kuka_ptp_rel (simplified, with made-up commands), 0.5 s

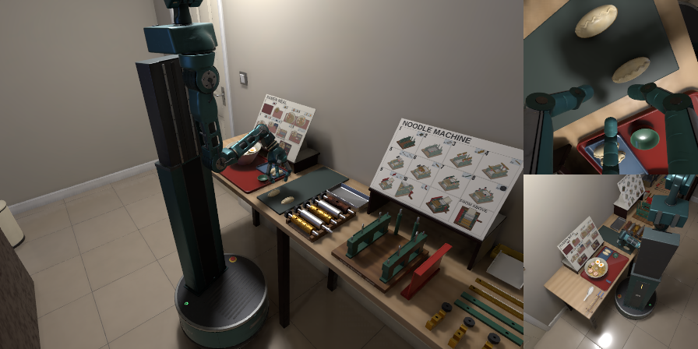R joints -78 -4 112 -42 -89 -121, 228 273 83, 10 -3 -99, -98 -20 -9, 50, tips 0 -33 152, 29 17 153, -29 17 153. Torso joints 788. Base. Camera 932 -772 836, -53 68 -50, 81 59 -5

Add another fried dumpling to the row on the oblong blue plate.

PTP_REL {A1 25.43, A2 -3.51, A3 5.79, A4 15.71, A5 9.41, A6 -19.42}
GRIP(50.4)
